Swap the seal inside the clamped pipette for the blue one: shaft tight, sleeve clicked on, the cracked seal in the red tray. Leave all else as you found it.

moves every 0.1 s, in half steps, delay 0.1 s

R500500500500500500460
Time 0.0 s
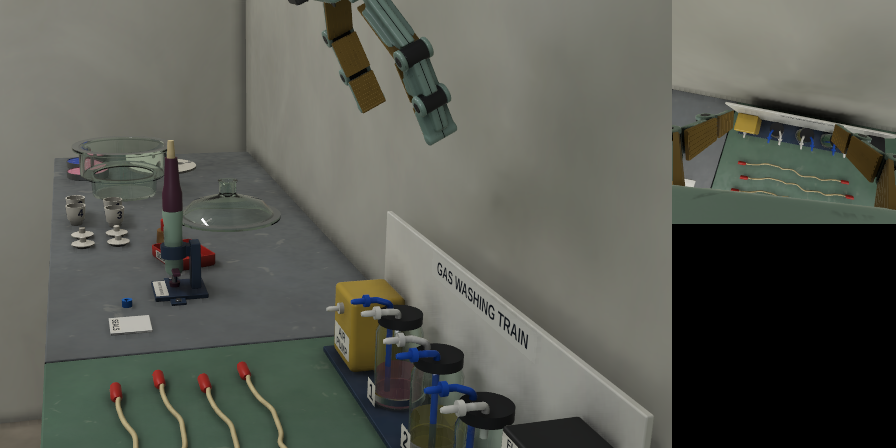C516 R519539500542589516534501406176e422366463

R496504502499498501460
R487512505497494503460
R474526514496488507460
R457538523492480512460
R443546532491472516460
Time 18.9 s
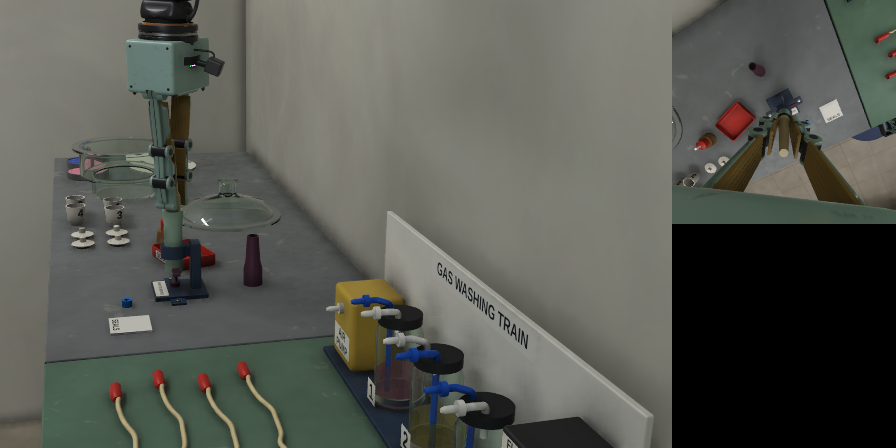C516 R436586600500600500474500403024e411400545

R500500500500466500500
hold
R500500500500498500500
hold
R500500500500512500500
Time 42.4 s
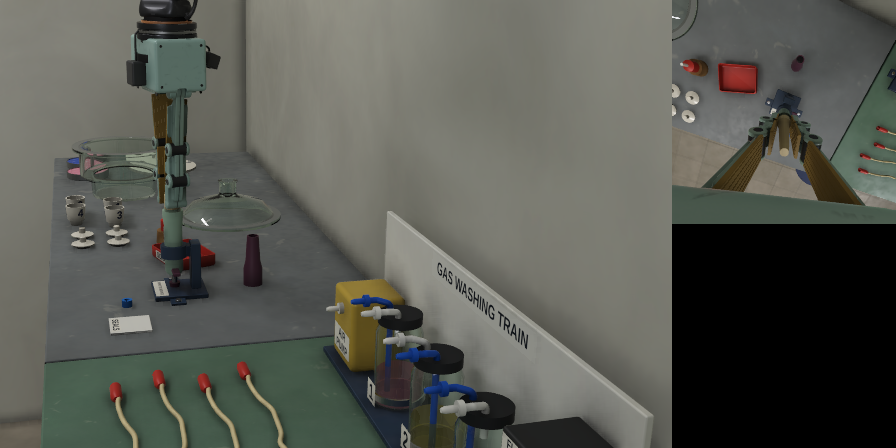C516 R436586600500600500556500417023e410400545

R500496500500446500500
R500498500501466501500
hold
R500500500500498500500
hold
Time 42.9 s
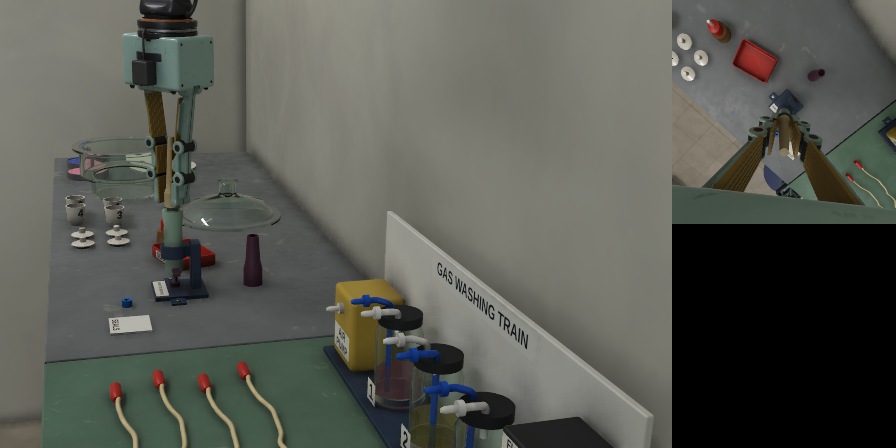C516 R436585600500600501582501442023e410399544

hold
R500498500
R500494497
R500492497
hold
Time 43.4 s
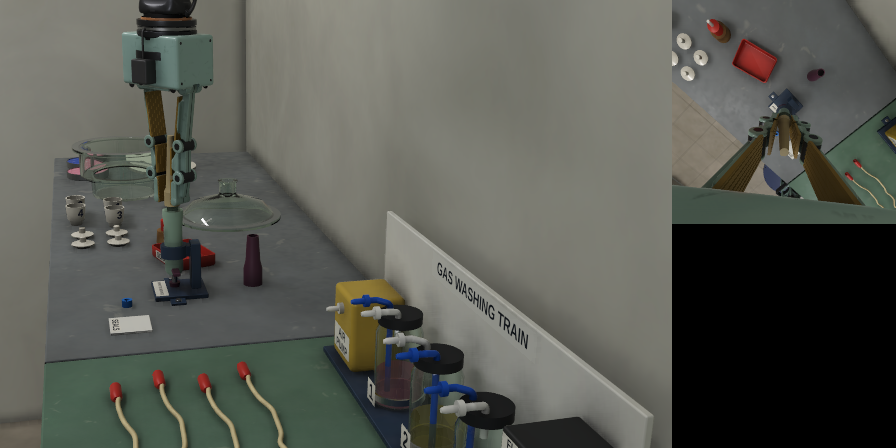C516 R436584600500600500582500442023e410399544

hold
R500500500
R499490501
R500480503
R500468500
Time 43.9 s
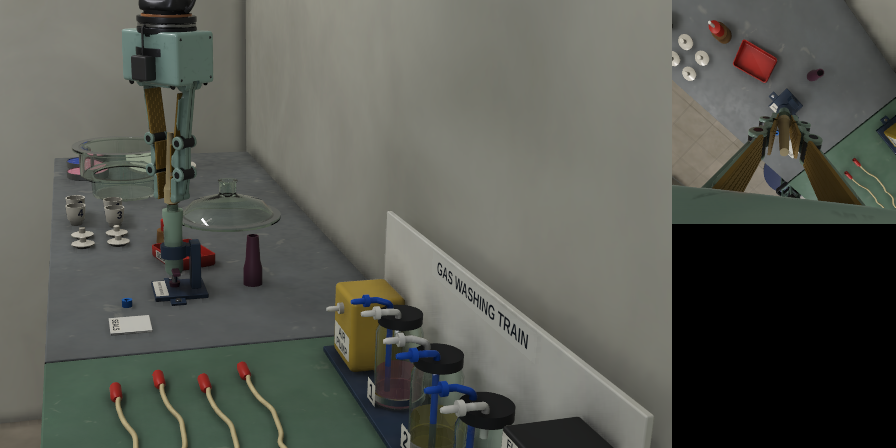C516 R436583600500600500582500442023e410398543

R501458499
R507448493499502501500
R515450487499504501500
R530476476499508501500
R540510466500512500500
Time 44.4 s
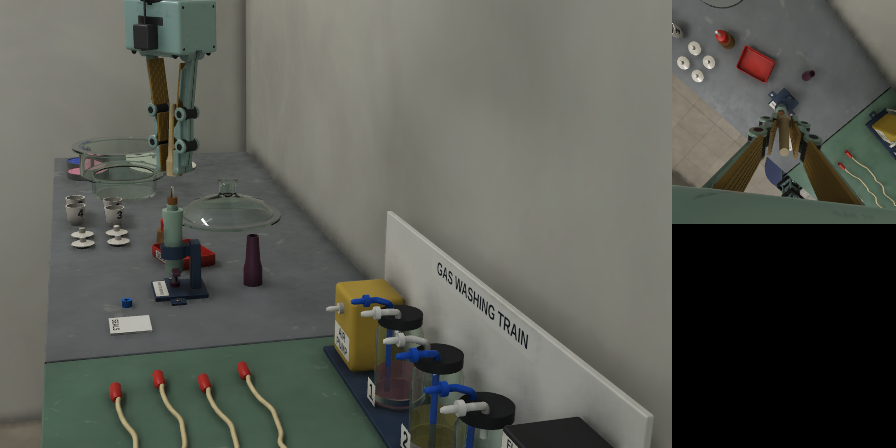C516 R438571598500600500580500440023e408391536

R545552463500516500500
R541580462499522499500
R536598467499526499500
R531600472500526497500
R529602475500524497500
